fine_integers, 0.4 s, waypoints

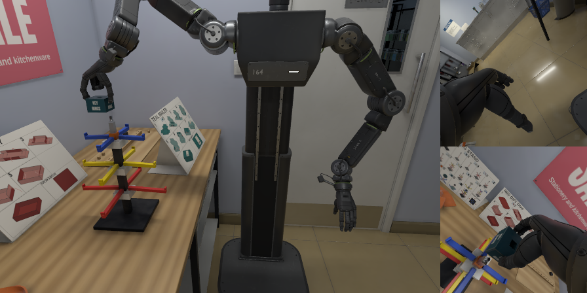R 299 -534 1213, -1 0 -100, 3 -100 0, 52, tips 14 6 105, 18 70 105, 4 70 106, -8 34 55, -18 33 50. L 171 268 712, 0 0 -100, -100 0 0, 81, tips 13 10 103, 18 -89 104, 3 -90 105, -11 -90 102, -24 -88 86. Base. Camera 1035 -105 1386, -91 -9 -39, -9 100 -2
29872,-53404,121344,-31375,-484,230,5188,1436,596,10464,1814,7047,10473,402,7042,10580,-847,3352,5500,-1821,3264,4963,17058,26774,71239,22209,-22203,-5,8060,1262,1036,10329,1774,-8903,10426,336,-8953,10525,-1055,-9010,10210,-2367,-8787,8574,0,0,0

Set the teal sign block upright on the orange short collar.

30964,-50499,119928,-31281,-300,1061,3715,1438,1612,10444,1800,6525,10438,408,6599,10536,-835,3374,5574,-1770,3335,5037,17115,26762,71227,22205,-22200,4,8060,1260,1030,10331,1775,-8900,10427,336,-8949,10526,-1057,-9013,10209,-2368,-8785,8576,21,-3,0
